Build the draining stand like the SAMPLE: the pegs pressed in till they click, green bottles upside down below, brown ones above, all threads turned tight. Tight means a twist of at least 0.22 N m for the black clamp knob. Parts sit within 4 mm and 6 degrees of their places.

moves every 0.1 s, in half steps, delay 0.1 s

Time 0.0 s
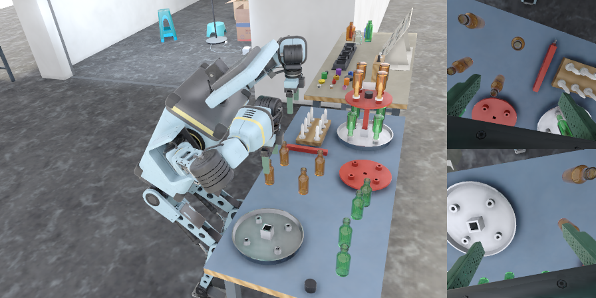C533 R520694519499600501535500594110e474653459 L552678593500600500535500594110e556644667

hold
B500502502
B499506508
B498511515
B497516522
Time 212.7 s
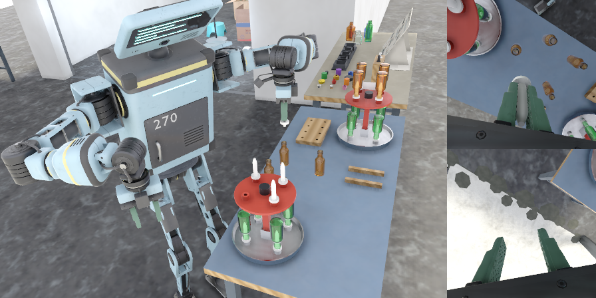C533 R429676436500600500594500533046e354628453 L533659529500600500517500598013e565622596

L454502402500506500500e480484396
L452502400e472488394
L452504402e467494399
L451504404e459494406
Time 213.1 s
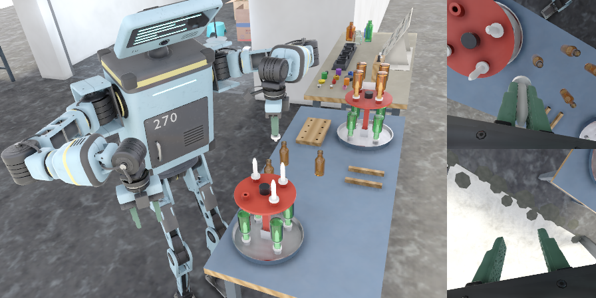C533 R429676436500600500594500533046e354628453 L524659510500600501520499598013e561619578

R500500500 L449508407e454496410
L441518412
L437528419
L438538433
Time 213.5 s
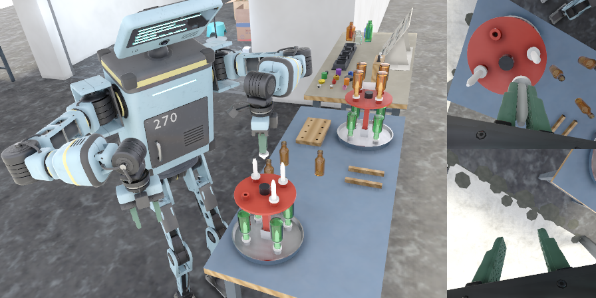C533 R429676436500600500594500533046e354628453 L512662490500600501520499598013e550619557

L442544449
L447548462498500501500
L455544473
L473528485
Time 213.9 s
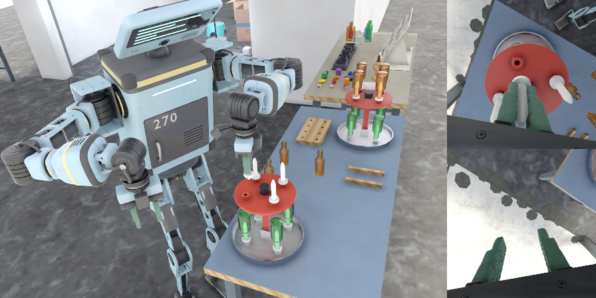C533 R429676436500600500594500533046e354628453 L499672479500600500520500598013e540623544

L491508494
L500500500
hold
L500504500
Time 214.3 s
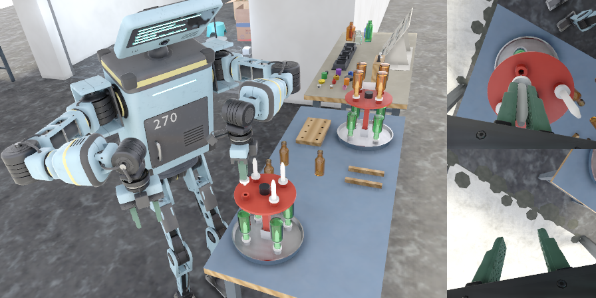C533 R429676436500600500594500533046e354628453 L497674477500600500520500598013e538625542

L500524500
L498544500
L500544502
L500534500
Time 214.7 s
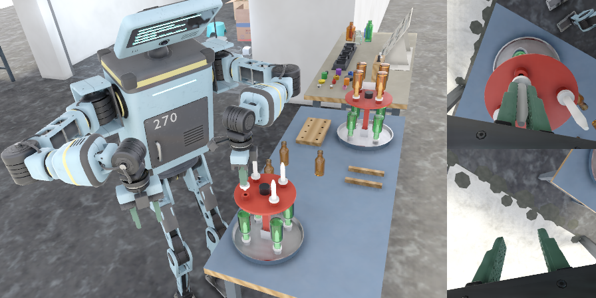C533 R429676436500600500594500533046e354628453 L497680477500600500520500598013e538628542

L500530500
L500532500
L500536500
L502542500
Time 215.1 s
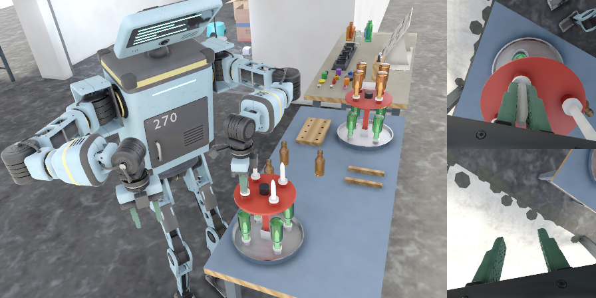C533 R429676436501600500594500533046e354627453 L496686477500600499520501598013e538631542

L505540503
hold
hold
hold
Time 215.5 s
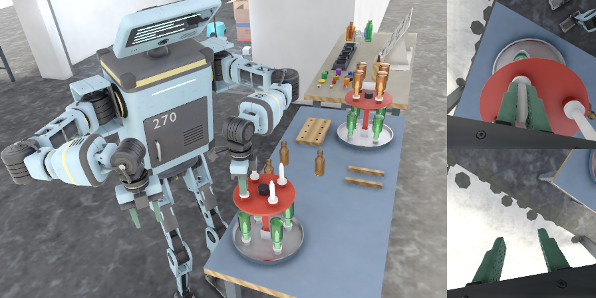C533 R428676436500600500594500533046e354628453 L496688477500600499520501598013e538632542

L507516506
L507504506504500501519
L507500504
hold
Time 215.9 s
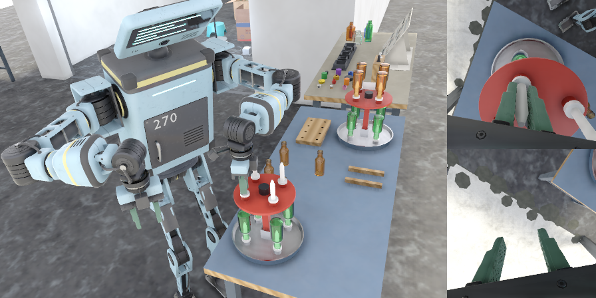C533 R429676436500600500594500533046e354628453 L497688477500600500520500598022e538632542

hold
L498494500
L500474500
L500446500
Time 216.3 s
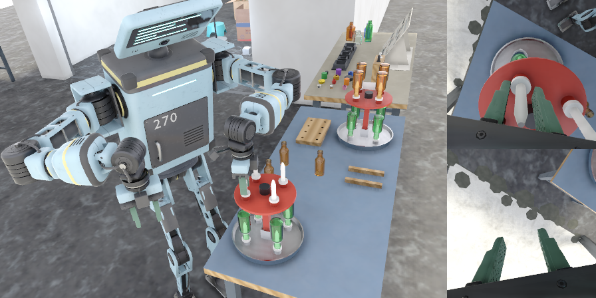C533 R429676436501600500594500533046e354628453 L497687478500600500520500598032e538632542

L500422500
L500410500
L500406500
L500410500
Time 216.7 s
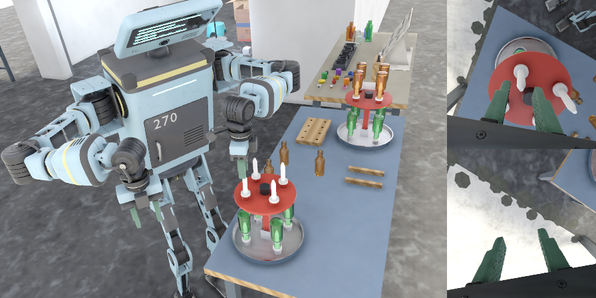C533 R429676436501600500594500533046e354627453 L497669478500600500520500598032e538624542

L500430500
L500454500
L500476500
hold
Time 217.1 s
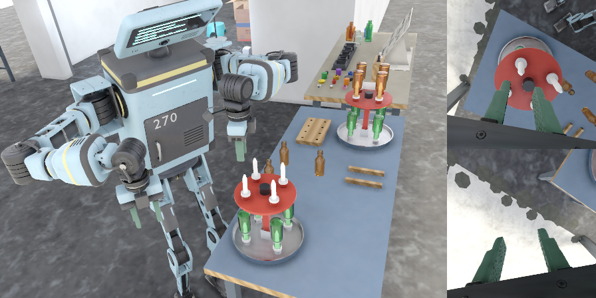C533 R429676436500600500594500533046e354628453 L497655478500600500520500598032e536616542

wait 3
B500500501
B498503510
B493508525
B488513542
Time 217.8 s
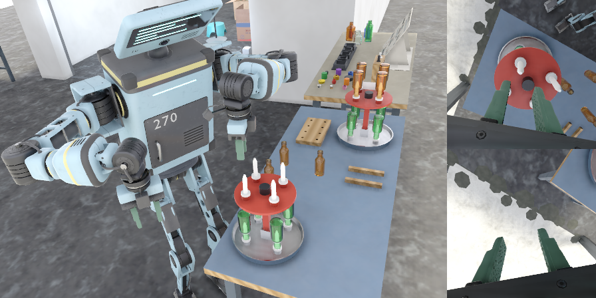C533 R430676436501600500594499534046e355628453 L498655478500600500519500598032e536615543

B485517555
B483519562
B482519563
B483517559
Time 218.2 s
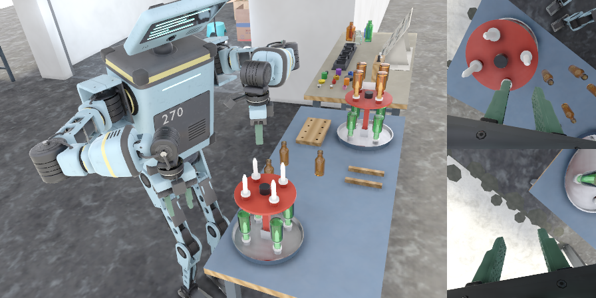C533 R454676448500600500588500548046e377628452 L514655500500600500503500600032e541615570

B486514550
B491511536
B496506518
hold
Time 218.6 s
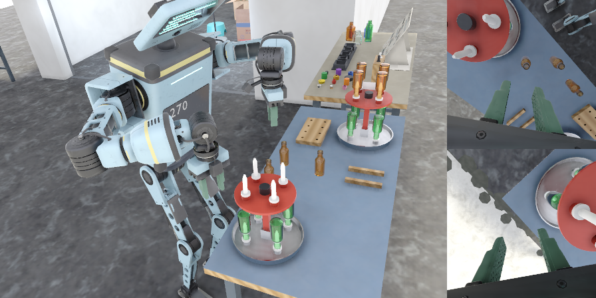C533 R475675463500600500579500562046e399628455 L526654525500600500487500599032e542615598

L499502494
hold
hold
hold
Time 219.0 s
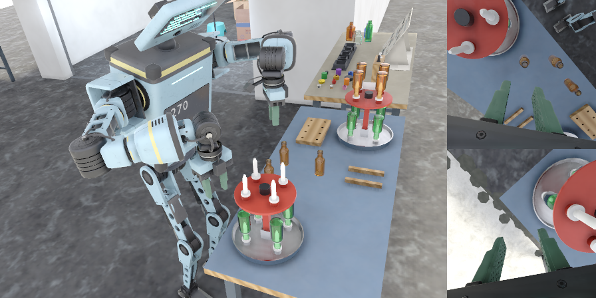C533 R475676462501600500579500562046e398628454 L526655523500600500487500599032e542615597

hold
hold
hold
hold
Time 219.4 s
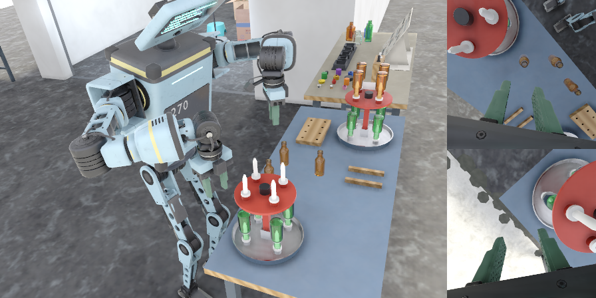C533 R475676463501600500579500562046e398628454 L526655524500600500487500599032e542615597

L501506502500502500519
L505542503500510500500
L509582504500520500500
L511600507500528500500
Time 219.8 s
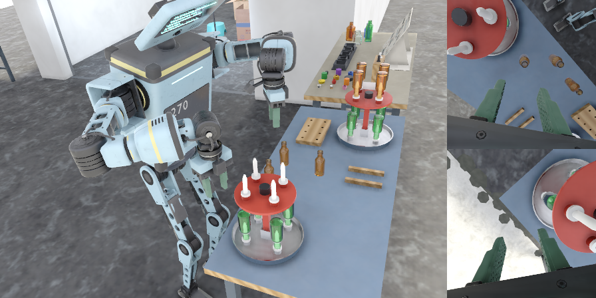C533 R475676463501600500579500562046e398628454 L526661524500600500493500600051e543620598

L510600509498532500500
L510598509498532500500
L510598509500534500500
L510598509500534500500
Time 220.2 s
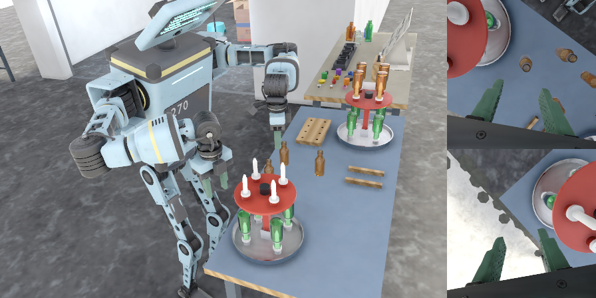C533 R475676463501600500579500562046e398628454 L529680526500600500513500599051e545629601

L510600509500534500500
L510596509498534500500
L508596508498532500500
L505576505500526500500
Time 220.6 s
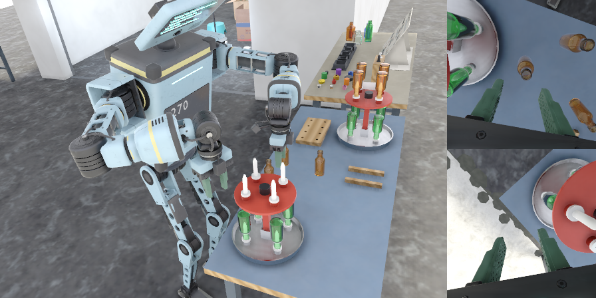C533 R475676463501600500579500562046e398628454 L531702528500600500539500592051e546641603

L502550500500518498500
L500526500
L500508500
hold
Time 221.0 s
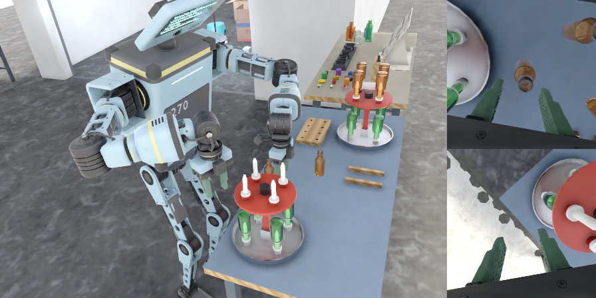C533 R475676463501600500579500562046e398628454 L531714529500600500552500585051e545647603

hold
L507524506
L512546511
L508548508
L502536500
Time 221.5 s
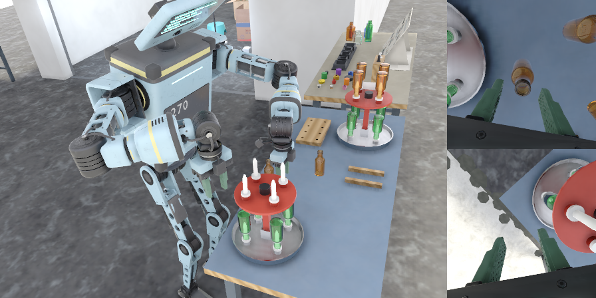C533 R475676463500600500579500562046e398628454 L533720530500600500551500586051e545649604

L498520500
L500506500
hold
L500500500500500500460
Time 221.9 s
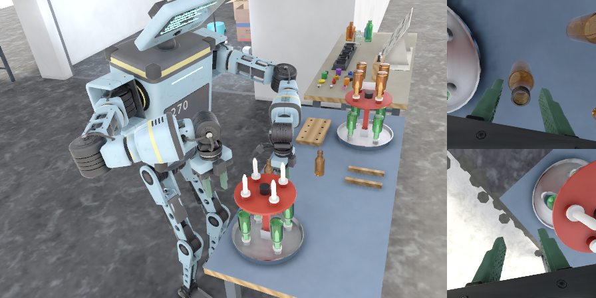C533 R475676463501600500579500562046e398628454 L533725530500600500552500586051e544652604

L500500500500500500460
L500500500500500500460
L500500500500500500465
hold
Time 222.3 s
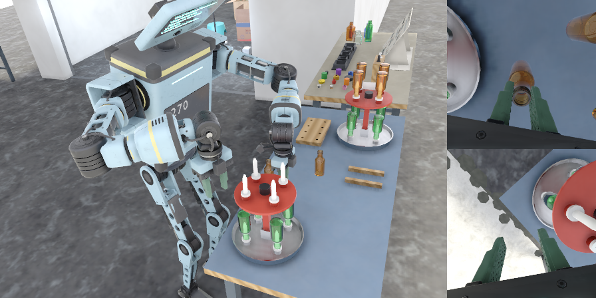C533 R475676463501600500579500562046e398628454 L533725530500600500552500586022e544652604

hold
R502496500502500499520 L500496500
R506472508513498491500 L500470500
R511448513523494483500 L500438500498500501500
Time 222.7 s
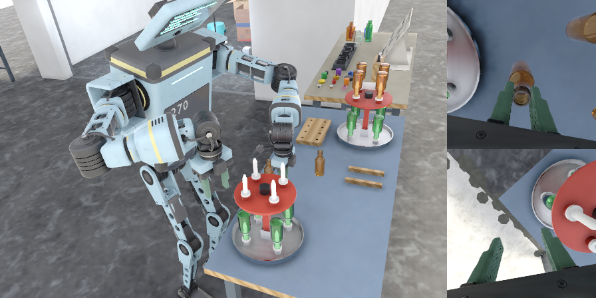C533 R476674463503600504578495562066e398627454 L533722530500600500552500586022e545651604

R513434515526494478500 L500418508490502508500
R515434516528494476500 L498414524482502516500
R517434516528494476500 L500418543474502521500
R517434516528494478500 L502426560472502522500
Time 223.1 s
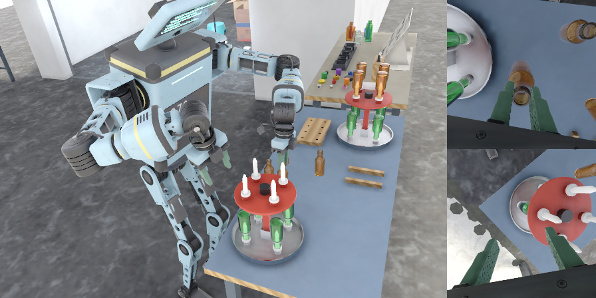C533 R478661466518596522573472562066e394626454 L533706533493599490552513584022e549645612

R517434516526494478500 L501432570470502521500
R515432516527494476500e492492500 L500434576470502521500e512490635
R514432518527494476500 L501436581470502521500e498490633
R515434516527494476500 L501434581470502521500e486492632
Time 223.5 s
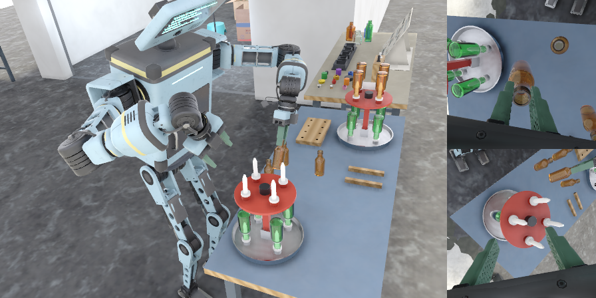C533 R482646470533585542563447557066e392626455 L533691549477592468549539578022e554643639

R520442519527496476500 L501434579470504521500e475492626
R527454525527496476500 L503434573472504524500e470490616
R538466532527496476500 L504424561470502523500
R546480538527496476500 L504416542470502521500
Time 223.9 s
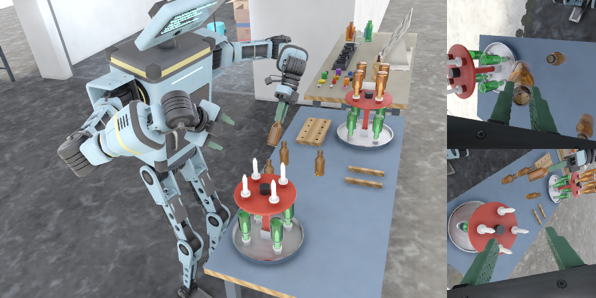C533 R487634474545567559550426546066e392626455 L533676566462577450542563565022e549641667

R549488543527496476500 L506408518471502520500
R553492546527496474500 L506404493470502521500
R553492544525496473500 L503416462470502521500
R551492543525498473500 L501426436470500521500
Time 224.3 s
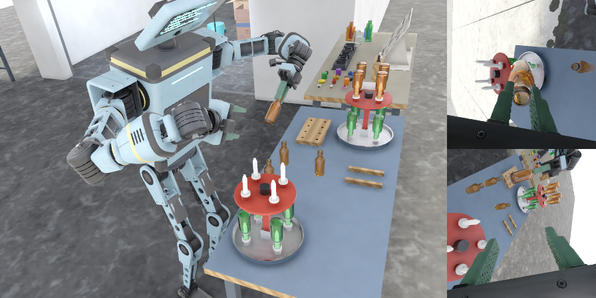C533 R500631485555542572531409529066e398634454 L534654566449554433530584546022e545639676

R552492541525498473500 L499434419470500521500e524514444
R549492543525498475500 L498442409469500519500e525518432
R545492544525498475500 L499446405469500519500
R539490542522498477500e535556515 L499446403470500521500
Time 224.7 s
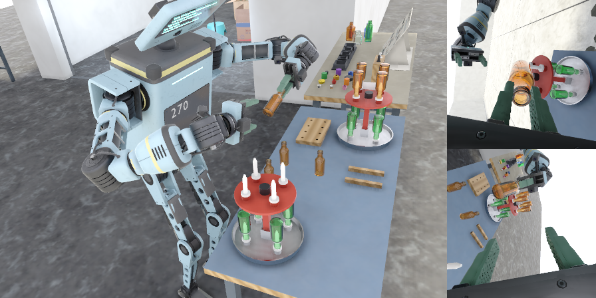C533 R509629494559519578514402514066e403641455 L534642549443533425518594527022e549642666

R533494535519500480500e533560516 L500448407471500520500
R524494528516500483500e527552517 L500452416473500518500
R513498515e516532512 L499462430478500515500
L499466444481498512500
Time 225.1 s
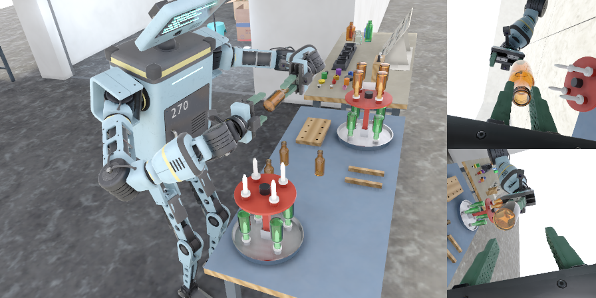C533 R516628501560500580500400500066e410653458 L534632530439508421504600507022e552649647

L499480469488498507500
hold
hold
hold
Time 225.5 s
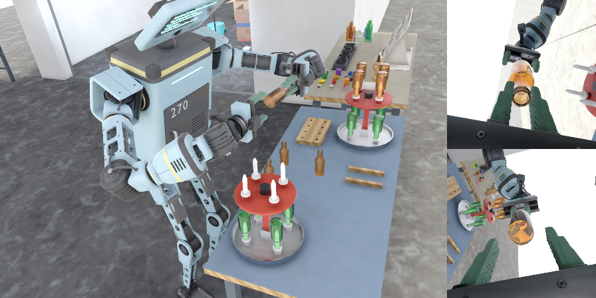C533 R516628501560500580500400500066e411654459 L533628524440500420500600500022e552652639

R523502524
R546504546
R550504556
R540502549500502500500
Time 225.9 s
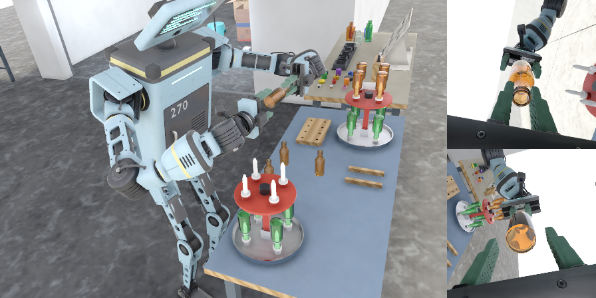C533 R522629507560500580500400500066e416655460 L533628524440500420500600500022e552652639

R518500527
hold
hold
R500500500500500500460
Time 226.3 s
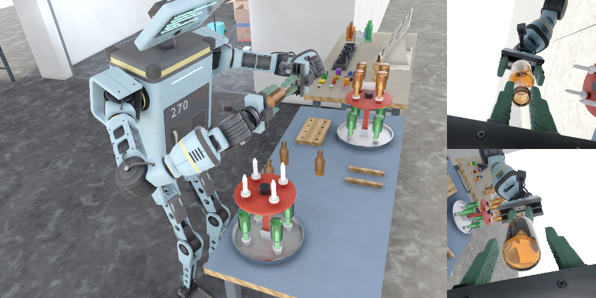C533 R526629512561500579500400500066e421655462 L533628524440500420500600500022e552652639

R502500500500500500460 L502500500
R500500500500500500460
R500500500500500500460
R498500500500500500490
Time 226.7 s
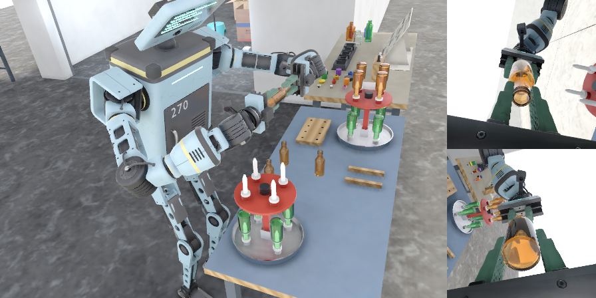C533 R526629513561500579500400500040e421655462 L534628524440500420500600500022e552652639

R500500500500500500490
R500500500500500500490 L500500500500500500522
hold
hold
hold
